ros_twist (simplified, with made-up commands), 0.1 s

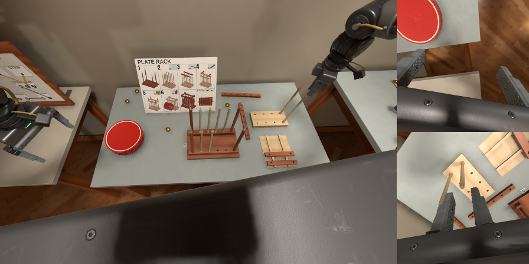R 502 -577 1060, -1 0 -100, -78 62 0, 26. L 401 381 1133, 0 0 -100, -87 50 0, 110. Base. Head -11 61. Camera 114 -12 1574, 47 -9 -88, -18 -98 0

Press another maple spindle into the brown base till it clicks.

right_twist: {linear: {x: 0.010, y: 0.000, z: -0.098}, angular: {x: 0.00, y: 0.00, z: 0.00}}
right_gripper: {position: 0.026}
left_twist: {linear: {x: 0.000, y: 0.000, z: 0.000}, angular: {x: 0.00, y: 0.00, z: 0.00}}
left_gripper: {position: 0.110}
cmd_vel: {linear: {x: 0.000, y: 0.000}, angular: {z: 0.00}}
head: {pan: 0.00, tilt: 0.00}
